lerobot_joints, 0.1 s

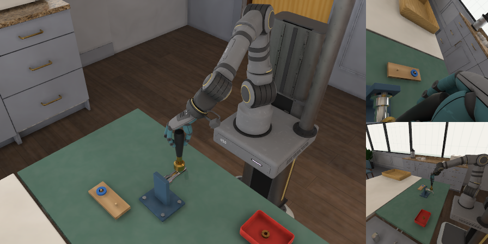R joints 114 12 128 118 -48 57 80, 444 -10 216, -1 1 -100, 73 -68 -2, 20, tips 14 22 104, 20 55 105, 5 55 105. Torso joints 503. Base. Camera 943 517 899, -54 -55 -64, -72 70 0
{"j1.pos": 114.1, "j2.pos": 11.8, "j3.pos": 128.4, "j4.pos": 118.3, "j5.pos": -47.9, "j6.pos": 56.7, "j7.pos": 79.5, "grip.pos": 25, "thumb_x.pos": 14.1, "thumb_y.pos": 22.4, "thumb_z.pos": 104.4, "index_x.pos": 20.0, "index_y.pos": 55.2, "index_z.pos": 105.4, "middle_x.pos": 4.8, "middle_y.pos": 54.9, "middle_z.pos": 104.8, "t1.pos": 502.7, "forward.pos": 0.0, "left.pos": 0.0, "turn_left.pos": 0.0}

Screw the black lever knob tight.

{"j1.pos": 112.2, "j2.pos": -8.3, "j3.pos": 122.6, "j4.pos": 105.6, "j5.pos": -31.9, "j6.pos": 71.8, "j7.pos": 99.1, "grip.pos": 7, "thumb_x.pos": 14.5, "thumb_y.pos": 38.1, "thumb_z.pos": 99.7, "index_x.pos": 18.1, "index_y.pos": 44.9, "index_z.pos": 102.4, "middle_x.pos": 4.5, "middle_y.pos": 48.3, "middle_z.pos": 102.1, "t1.pos": 502.8, "forward.pos": 0.0, "left.pos": -0.2, "turn_left.pos": 0.0}
